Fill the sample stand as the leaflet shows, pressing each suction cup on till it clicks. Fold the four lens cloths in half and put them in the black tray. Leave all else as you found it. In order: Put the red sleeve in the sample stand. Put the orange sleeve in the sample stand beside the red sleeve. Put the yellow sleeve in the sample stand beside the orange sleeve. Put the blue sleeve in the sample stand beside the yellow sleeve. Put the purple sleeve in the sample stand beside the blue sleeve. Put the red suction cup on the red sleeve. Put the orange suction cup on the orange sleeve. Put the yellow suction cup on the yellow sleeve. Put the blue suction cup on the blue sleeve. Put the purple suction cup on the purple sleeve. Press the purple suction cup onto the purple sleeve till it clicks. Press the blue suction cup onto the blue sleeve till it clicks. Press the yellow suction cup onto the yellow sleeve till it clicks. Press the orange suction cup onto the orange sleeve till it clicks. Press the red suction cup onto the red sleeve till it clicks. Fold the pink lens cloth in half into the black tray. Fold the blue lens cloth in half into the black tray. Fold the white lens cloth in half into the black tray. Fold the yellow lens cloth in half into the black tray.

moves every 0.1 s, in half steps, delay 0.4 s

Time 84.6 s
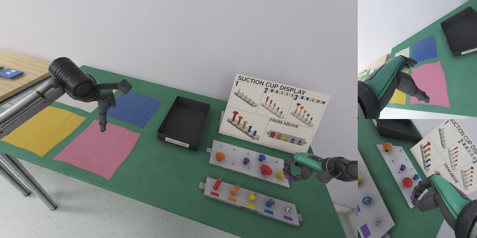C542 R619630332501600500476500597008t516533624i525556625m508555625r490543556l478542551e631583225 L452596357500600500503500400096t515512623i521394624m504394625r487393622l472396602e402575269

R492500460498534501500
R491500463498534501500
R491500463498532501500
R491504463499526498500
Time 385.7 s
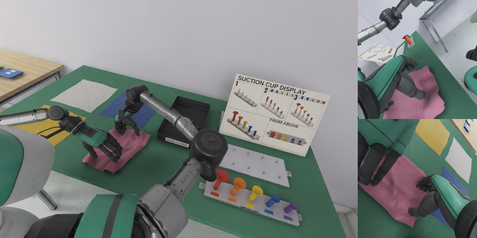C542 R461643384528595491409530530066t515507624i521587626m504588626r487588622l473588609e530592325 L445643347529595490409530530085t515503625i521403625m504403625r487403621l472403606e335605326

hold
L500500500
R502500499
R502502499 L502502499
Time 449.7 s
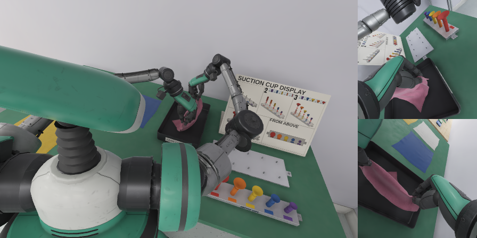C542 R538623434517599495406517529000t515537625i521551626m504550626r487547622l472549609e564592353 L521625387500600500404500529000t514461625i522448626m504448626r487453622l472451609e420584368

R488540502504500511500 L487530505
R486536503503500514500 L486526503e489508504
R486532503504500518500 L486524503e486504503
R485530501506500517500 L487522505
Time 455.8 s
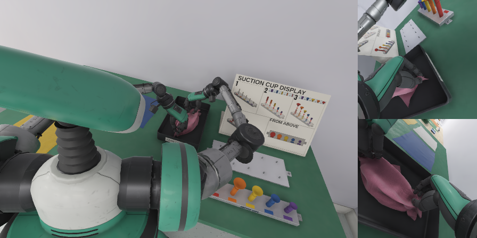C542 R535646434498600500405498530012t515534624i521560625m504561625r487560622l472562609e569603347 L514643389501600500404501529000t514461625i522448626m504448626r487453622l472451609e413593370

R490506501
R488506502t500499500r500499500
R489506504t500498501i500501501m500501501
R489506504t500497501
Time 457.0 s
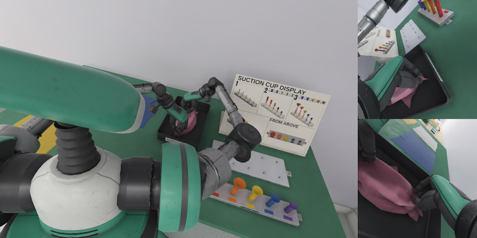C542 R530647435498600501405498530006t515538623i521559625m504559625r487555622l472557609e567604349 L514643389501600500404501529000t514461625i522448626m504448626r487453622l472451609e413593370

R489506504
R488506502
R488506502
R490506501
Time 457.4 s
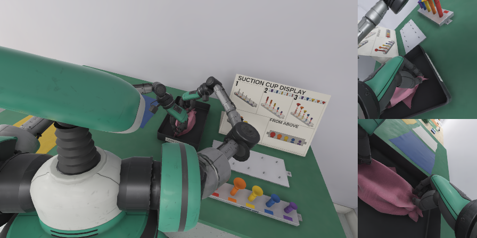C542 R527647436498600501405498530009t515536624i521560625m504559625r487555622l472557609e566604350 L514643389501600500404501529000t514461625i522448626m504448626r487453622l472451609e413593370

R494506502
hold
hold
hold
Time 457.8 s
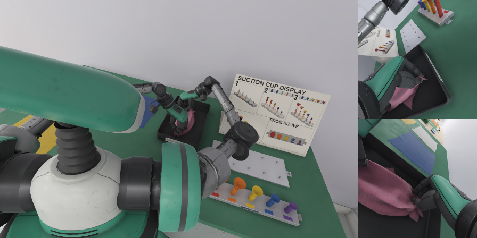C542 R525647437498600501405498530009t515536624i521560625m504559625r487555622l472557609e565605351 L514643389501600500404501529000t514461625i522448626m504448626r487453622l472451609e413593370

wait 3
R500502500
R500498500 L498496501
R500490500 L494490502499500503500
R499480498t500499500 L488484502
R497470499t500496500i500503500m500504500r500504500l500505501 L484480502
R496466499500498500500t500490501i500508501m500509501r500510500l498512501 L479476501
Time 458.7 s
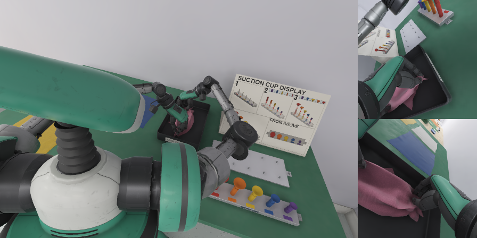C542 R524647437498600500405498530009t515536624i521560625m504559625r487555622l472557609e565605351 L514643389501600500404501529000t514461625i522448626m504448626r487453622l472451609e413593370

R491464499t500487500i500511500m500512500r500514500l500512501 L478476504
R489468500i500509500m500509500l499512500 L482478502
R492476501r500508500l501508499 L485482501
R494484500l501505499 L491488499
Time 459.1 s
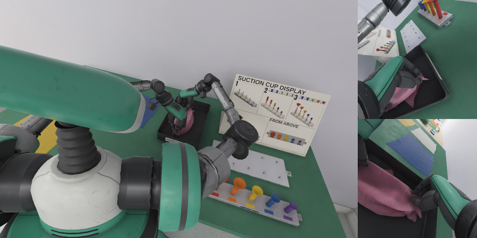C542 R524643437498600500405498530013t515533624i521562625m504562625r487558621l472560609e565604352 L512639390500600500404500529000t514461625i522448626m504448626r487453622l472451609e412591370

L496494499
L498498501
R500500500
hold
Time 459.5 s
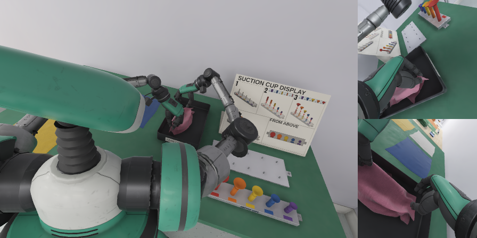C542 R522637437498600500404498529035t515522624i521572625m504572625r487571622l472574609e564602353 L508635390500600500404500529000t514461625i522448626m504448626r487453622l472451609e408590370

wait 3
R501498496t500498500i500501500m500501500r500501500l500501500 L503498497
R502496493500498500500 L508494493500498500500
R502494487500492500500 L514488486500494500500e504484499
R500494481500490500500 L519484481499492498500e504480499
R501492478500488500500 L521484476499490498500
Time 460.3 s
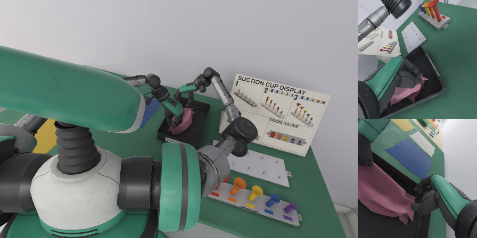C542 R522636437498600500404498529036t515522624i521572625m504572625r487573622l472575609e564601353 L508635391499600500404500529000t514461625i522448626m504448626r487453622l472451609e408589370

R501490478500488500500 L523482475500490500500
R500492477500488500500 L526482476500490500500
R500494477500488500500 L526482476502490499500
R503494478500488500500 L524482477502490499500
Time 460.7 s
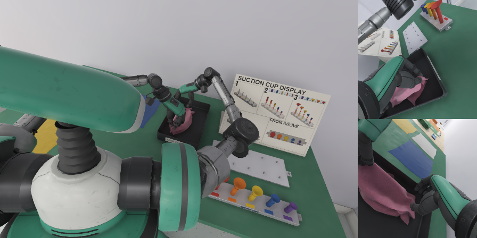C542 R522636435498600500403498525038t515520624i521573625m504573625r487574622l472576609e565602352 L510633388500600499403500526000t514461625i522448626m504448626r487453622l472451609e409587370

R503492478500488500500 L524482477499490498500
R500492477500488500500 L524482477499492498500
R499492479500488500500 L520482478500492500500
R501494485500492500500e505490496 L516486484500494500500
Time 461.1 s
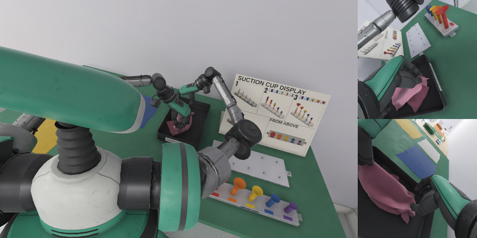C542 R522634430498600500401498516038t515520624i521573625m504573625r487574622l472576609e567601350 L515629383500600500402500519000t514461625i522448626m504448626r487453622l472451609e411583369

R501496491500494500500 L511492490500496500500
R501498496
R499500498 L499498498500498500500
hold
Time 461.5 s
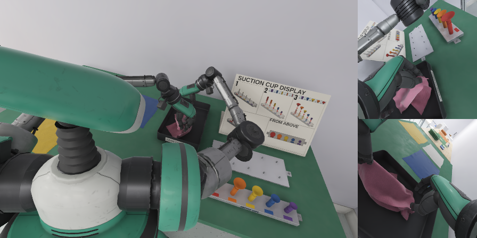C542 R523633426498600500400498508038t515520624i521573625m504573625r487574622l472576609e568601348 L520626379500600500401500513000t514461625i522448626m504448626r487453622l472451609e414580368

hold
hold
hold
L500500500
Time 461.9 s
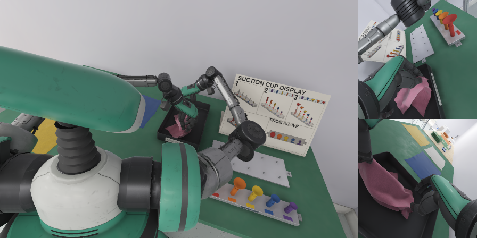C542 R523632424498600500400498505038t515520624i521573625m504573625r487574622l472576609e569600348 L521625377500600500401500511000t514461625i522448626m504448626r487453622l472451609e415578368

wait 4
R497504497499500498500t500504500i500496500m500496500r500496500l500496500
R494510494i500498500m500499500
R488520489501500496500t500501500i500498500m500499500r500498500l500498500
R485528486500500494500t500502500i500498500m500499500r500499500l500499500
R485532486500500494500t500508498i500495499m500497499
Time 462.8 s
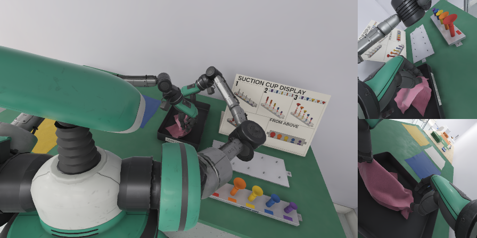C542 R523632424498600500400498505038t515520624i521573625m504573625r487573622l472576609e569600348 L521625377500600500401500510000t514461625i522448626m504448626r487453622l472451609e415578368

R487530488501500496500t500501500i500499500m500499500
R492528490499500498500t500506499i500497499m500498499
R496526495t500497501i500502500m500500501
R499522498
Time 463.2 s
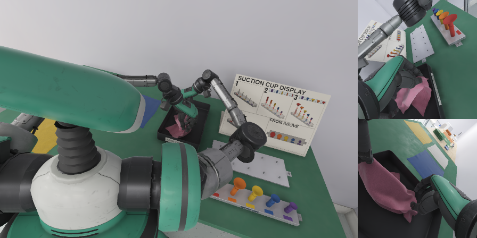C542 R520637422501600500400501505031t515524624i521570625m504571625r487570622l472572609e569601347 L521625377500600500401500510000t514461625i522448626m504448626r487453622l472451609e415578368

R499520498i500502501
R500516500
R500510500
hold
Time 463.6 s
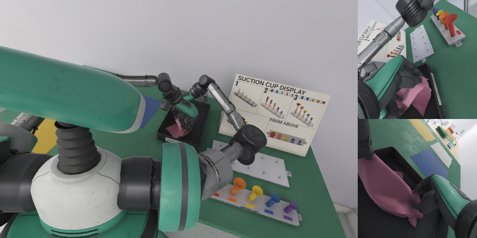C542 R519643421503600500400503505027t515527624i521568625m504569625r487570622l472572609e570603346 L521625377500600500401500510000t514461625i522448626m504448626r487453622l472451609e415578368

hold
hold
hold
hold
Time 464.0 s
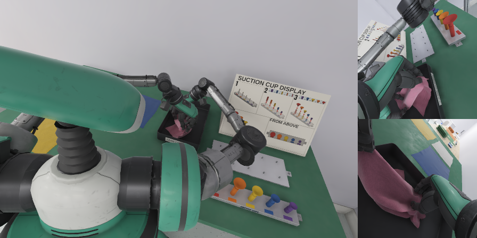C542 R519646421503600500400503505029t515525624i521569626m504570626r487570622l472572609e570604346 L521625377500600500401500510000t514461625i522448626m504448626r487453622l472451609e415578368

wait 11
R499502498
R500504500501500502500
R500506500
R502506499499500504500
R500506500499500504500
R500508500499500504500
R500506500
R500506500501500502500t499499501
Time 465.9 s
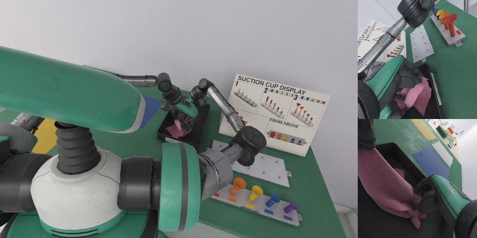C542 R519647421502600500400502505029t515525624i521569626m504570626r487570622l472572609e570605345 L521625377500600500401500510000t514461625i522448626m504448626r487453622l472451609e415578368

Rt500504501i500495500m500495500r500495500l500495500
R497506499499500503500
R497508499499500503500t500506500i500494500m500494500r500495500l500495500
R496508499t500507499i500494500m500495500r500495500l501495500
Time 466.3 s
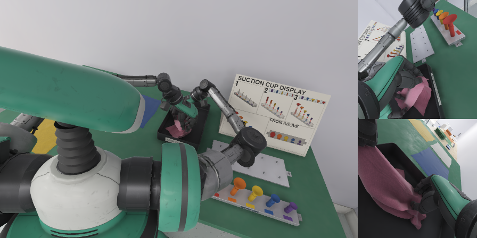C542 R519647421499600500400499505029t515525624i521569626m504569625r487570622l472572609e570605345 L521625377500600500401500510000t514461625i522448626m504448626r487453622l472451609e415578368

R496508499499500503500t500507499i500494500m500494500r500495500l501495500
R496508499499500504500t500506500i500494500m500494500r500495500l500495500
R496506499t500504500i500494500m500494500r500495500l500495500
R496506499t500504500i500494500m500494500r500495500l500495500
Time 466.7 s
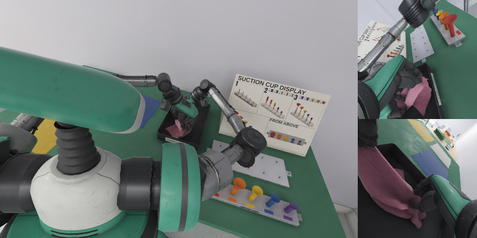C542 R519647421498600500400498505022t515527625i521564626m504564626r487565622l472567609e570605345 L521625377500600500401500510000t514461625i522448626m504448626r487453622l472451609e415578368

R496508499499498503500t500505500i500493500m500494500r500495500l500495500
R496508499t500506500i500493499m500494500r500495500l500495500
R496508499499500504500t500502499i500493498m500494499r500495500l500495500
R496508499t500508498m500497498r500493500l500493500
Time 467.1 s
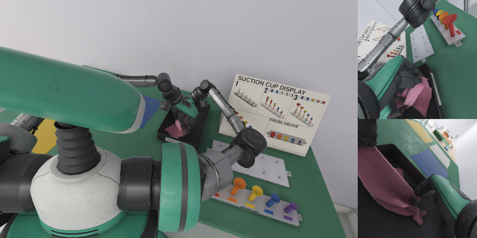C542 R518647421496600500400496506008t515534625i521557626m504557626r487558622l472560609e571606345 L521625377500600500401500510000t514461625i522448626m504448626r487453622l472451609e415578368

Rt501516495i499491497m501495497
R498508501t502523493i498489496m501494497
R498506501t502523492i498488495
hold
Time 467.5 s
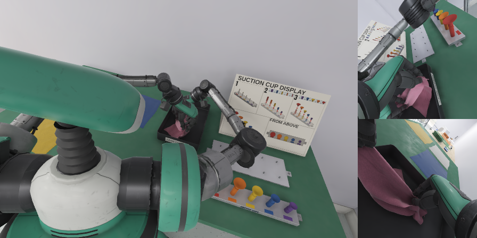C542 R517647421495600500400495505003t515534626i522552626m503551627r487552622l472554609e570606345 L521625377500600500401500510000t514461625i522448626m504448626r487453622l472451609e415578368

hold
hold
hold
hold
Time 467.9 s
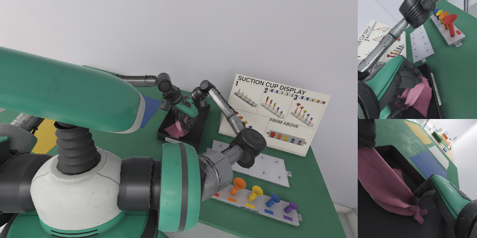C542 R517647421494600500400494506001t515535625i521551626m504552626r487547622l472549609e570606345 L521625377500600500401500510000t514461625i522448626m504448626r487453622l472451609e415578368

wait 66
R500502500
R500498500499500498500 L498498501500502500500
R501488502500502494500 L496496501
R503476503499504492500 L492494503500502500500
R505464507499506492500 L489492506500506500500
R508456512501508496500 L486488509500508500500
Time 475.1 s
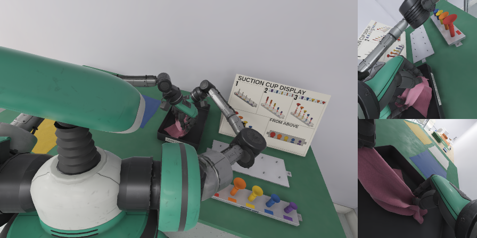C542 R517647421494600500400494506001t515535625i521552626m504552627r487547622l472549609e570606345 L521625377500600500401500510000t514461625i522448626m504448626r487453622l472451609e415578368

R512452515499510498500 L485486512500508500500
R515450518500510500500 L483486512500508500500
R517448519500510500500 L485484512500508500500
R516446520500510500500 L486480514500508500500
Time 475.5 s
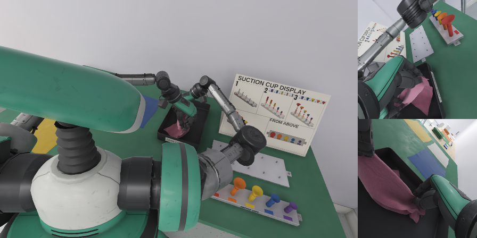C542 R518641422499600500400499509001t515535625i521551626m504552627r487547622l472549609e570604346 L519624378500600500401500514000t514461625i522448626m504448626r487453622l472451609e414579368

R516446522499510498500 L487474517501508502500e501490497
R515446524499510498500e487472517 L488472521501508502500
R515444524500510500500 L493468522500508500500
R513442525500510500500 L493468522500508500500e511484494
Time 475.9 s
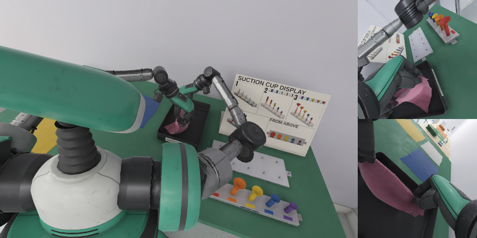C542 R521631426499600500401499516001t515535625i521551626m504552627r487547622l472549609e569601347 L516620381501600500402501519000t514461625i522448626m504448626r487453622l472451609e412580369

R512444523502510499500 L493468522500508500500e509474490
R510446522502510499500 L492470520500508500500
R510460518 L495478515
R507474513499504498500 L497486510500502500500
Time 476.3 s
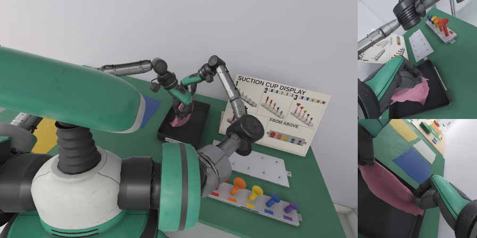C542 R524620431499600499403500523001t515535625i521551626m504552627r487547622l472549609e566596351 L514614386500600500403500525000t514461625i522448626m504448626r487453622l472451609e413578368

R502488506 L499492504
hold
hold
hold
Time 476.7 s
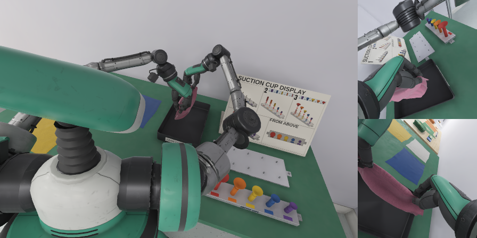C542 R527610435500600500404500528001t514535625i521551626m504552627r487547622l472549609e562591355 L513609389500600500404500529000t514461625i522448626m504448626r487453622l472451609e415575367

hold
hold
hold
hold
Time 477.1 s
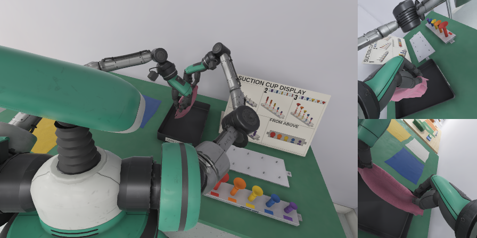C542 R527609435500600500404500529001t514535625i521551626m504552627r487547622l472549609e561590355 L513609390500600500404500529000t514461625i522448626m504448626r487453622l472451609e415574367

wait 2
B497501500
B486505500
B471510500
L496494489502502499500 B458514499
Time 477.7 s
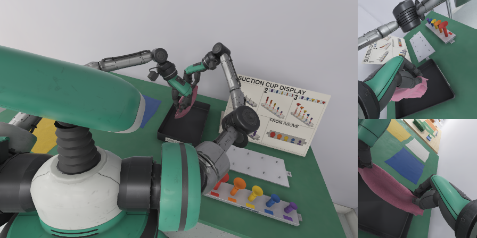C542 R527609435500600500404500529001t514535625i521551626m504552627r487547622l472549609e562590355 L513609390500600500404500529000t514461625i522448626m504448626r487453622l472451609e415574367

B449517499
B445519499
B447518500
B454515500
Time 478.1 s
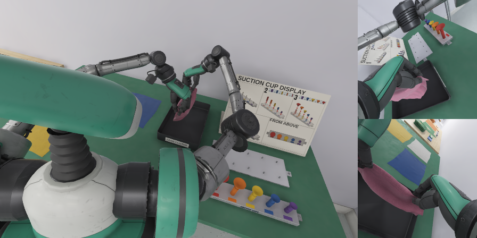C542 R525610429500600499404500529001t514535625i521551626m504552627r487547622l472549609e560590350 L511610383500600499404500529000t514461625i522448626m504448626r487453622l472451609e414575361

B465512500
B480507500
hold
hold
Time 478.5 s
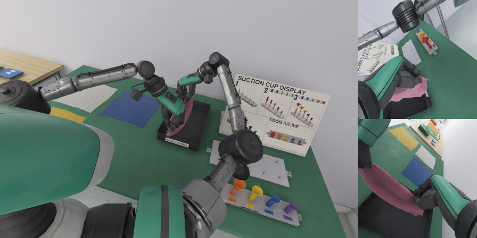C542 R518608405500600500404500529001t514535625i521551626m504552627r487547622l472549609e553590328 L504608359500600500405500530000t514461625i522448626m504448626r487453622l472451609e407575339

hold
hold
hold
hold
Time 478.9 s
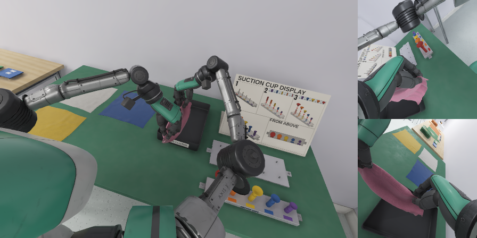C542 R516609398500600500404500529001t514535625i521551626m504552627r487547622l472549609e551590318 L502608352500600500405500530000t514461625i522448626m504448626r487453622l472451609e404575330

hold
hold
hold
hold
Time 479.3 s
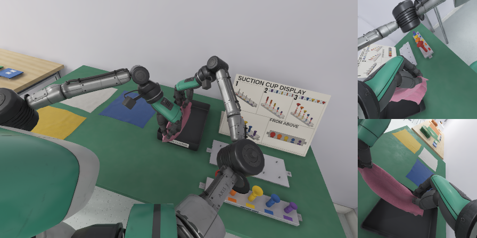C542 R516609398500600500404500529001t514535625i521551626m504552627r487547622l472549609e550590318 L502608352500600500405500530000t514461625i522448626m504448626r487453622l472451609e404575330

hold
R490498495 L490498495
R476500493 L476500493
R456500488 L454500489
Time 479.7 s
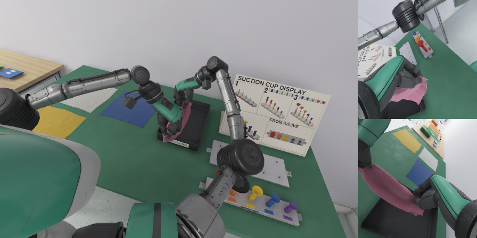C542 R516609398500600500404500529001t514535625i521551626m504552627r487547622l472549609e550590318 L502609353500600500405500530000t514461625i522448626m504448626r487453622l472451609e404575330

R437500484 L435502483
R427500479 L422504479e416496502
R422504479 L421506479
R425510480 L421510481
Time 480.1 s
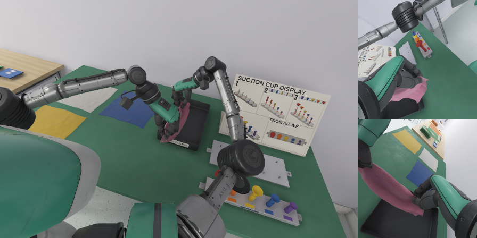C542 R513609397500600500404500529001t514535625i521551626m504552627r487547622l472549609e551591318 L499609352500600500405500530000t514461625i522448626m504448626r487453622l472451609e402575330

R426516482e495504504 L422518483498500501500
R425520486501500502500 L421524486
R425524486 L421526487e424516482
R425524486 L421526487e426512477
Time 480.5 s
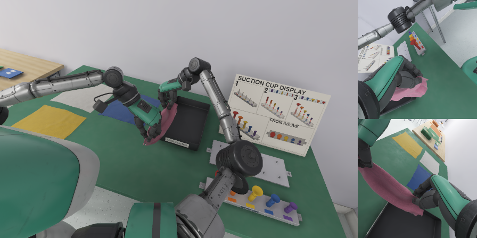C542 R498610394501600500404501529001t514535625i521551626m504552627r487547622l472549609e550592318 L483610348501600501405500530000t514461625i522448626m504448626r487453622l472451609e385574331

R425524486 L423526487
R427526485 L426526488
R430526489 L429528491
R439528494 L437532497
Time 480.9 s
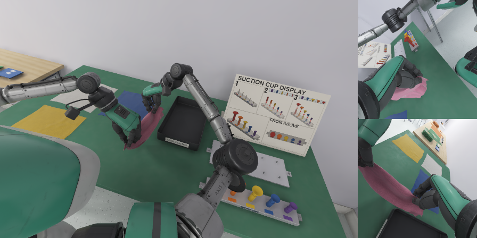C542 R482614391500600500404500529001t514535625i521551626m504552627r487547622l472549609e548594320 L467615345501600500405501530000t514461625i522448626m504448626r487453622l472451609e368578328

R444532498 L448536503
R455536503 L456538507e467516480
R458536506 L457538511
R460536508 L457538511
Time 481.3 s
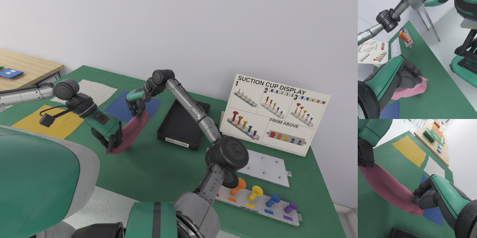C542 R467620389500600500404500529001t514535625i521551626m504552627r487547622l472549609e544596323 L452621343501600501405501530000t514461625i522448626m504448626r487453622l472451609e354582323

R458538508 L457540509
R458538508e475506513 L459538510
R460534506 L459532510
R462528507 L459526510
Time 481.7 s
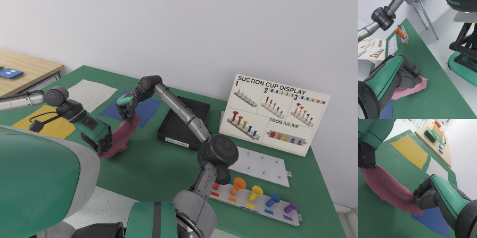C542 R458627390500600500404500529001t514535625i521551626m504552627r487547622l472549609e539598327 L442629344501600500405500530000t514461625i522448626m504448626r487453622l472451609e346586318

R463524509 L461520510
R461520510 L462516511
R463518511 L463512511e483500483
R469516509 L469510509
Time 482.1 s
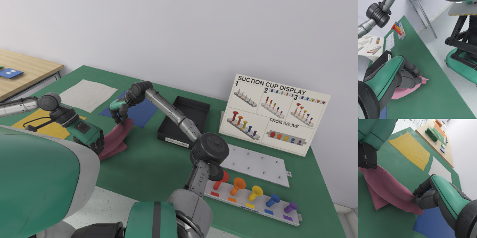C542 R449635391500600500404500529001t514535625i521551626m504552627r487547622l472549609e533600330 L434636347501600500405500530000t514461625i522448626m504448626r487453622l472451609e341591314

R475514507501500502500 L479508507
R484514503 L487506505
R496514501501500504500 L492504503
R506514498 L494502502
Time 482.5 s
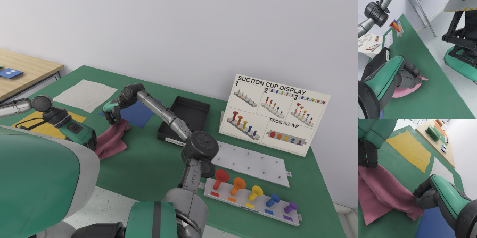C542 R442639393500600500404501529001t514535625i521551626m504552627r487547622l472549609e527602332 L426640349501600500405501530000t514461625i522448626m504448626r487453622l472451609e337593310

R509514497501502504500 L496502501
R511514496 L496502499
R511512496 L494504500
R511510496 L494504502
